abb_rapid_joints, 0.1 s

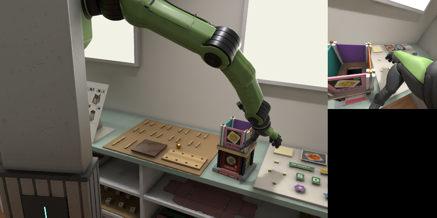R joints -47 64 61 7 123, 205 -664 153, 26 22 -94, 51 -86 -6, 96, tips 15 -30 112, 21 124 112, 4 123 114, -12 125 110. Torso joints 877. Base. Camera -844 -392 685, 93 7 -35, 8 -100 1
MoveAbsJ [-46.9,64.2,60.8,6.6,122.8], vmax, fine, tool0;
g_MoveTo 96.0;
Set_thumb [15.0,-30.1,111.9];
Set_index [21.3,124.1,111.9];
Set_middle [4.0,123.4,113.8];
Set_ring [-12.3,124.6,110.1];
Set_torso [876.9];
Set_base [0.0,0.0,0.0];

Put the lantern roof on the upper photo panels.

MoveAbsJ [-46.7,60.4,68.2,-10.6,127.6], vmax, fine, tool0;
Set_thumb [15.0,-27.1,113.9];
Set_index [21.3,122.1,112.9];
Set_middle [4.0,122.8,113.8];
Set_ring [-12.4,124.6,110.1];
